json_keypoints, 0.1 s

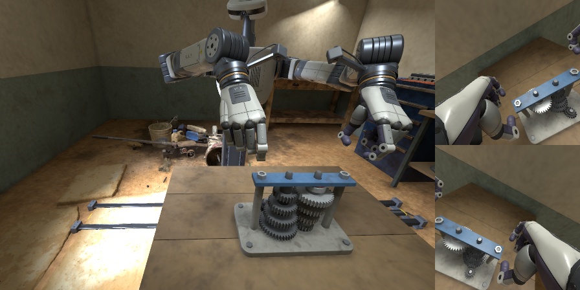R 786 -104 205, 0 23 -97, 100 -1 0, 28, tips 15 17 107, 17 77 108, 6 43 73, -10 40 62, -21 39 56. L 785 103 207, -1 -21 -98, -100 3 0, 28, tips 17 -17 107, 16 -77 107, 6 -43 72, -10 -40 63, -21 -38 57. Base. Camera 1124 -206 386, -90 6 -43, 5 100 3
{"right": {"points": [785.6, -132.3, 322.1, 762.0, -103.9, 205.4, 810.3, -104.6, 205.5], "thumb": [15.0, 17.2, 106.6], "index": [16.5, 77.4, 108.0], "middle": [6.4, 43.5, 72.9], "ring": [-9.7, 40.2, 62.0], "little": [-21.4, 39.2, 56.5]}, "left": {"points": [786.0, 128.1, 323.9, 761.0, 103.5, 206.6, 809.5, 101.9, 206.6], "thumb": [17.1, -16.7, 106.9], "index": [16.0, -77.2, 107.5], "middle": [6.3, -43.3, 72.4], "ring": [-9.8, -39.7, 62.8], "little": [-20.9, -38.2, 56.7]}, "base": [0.0, 0.0, 0.000]}

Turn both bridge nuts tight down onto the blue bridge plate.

{"right": {"points": [754.7, -166.8, 338.1, 727.2, -141.9, 221.4, 775.3, -135.8, 221.5], "thumb": [16.2, 16.9, 107.1], "index": [16.5, 77.5, 107.9], "middle": [6.4, 43.6, 73.5], "ring": [-9.7, 40.2, 64.0], "little": [-21.3, 38.8, 57.7]}, "left": {"points": [754.3, 163.0, 338.7, 726.2, 140.7, 221.7, 774.1, 133.2, 221.6], "thumb": [16.6, -16.2, 107.3], "index": [15.9, -77.6, 107.1], "middle": [6.3, -43.3, 74.4], "ring": [-9.9, -39.4, 65.0], "little": [-20.4, -37.8, 57.7]}, "base": [0.0, -0.1, 0.000]}
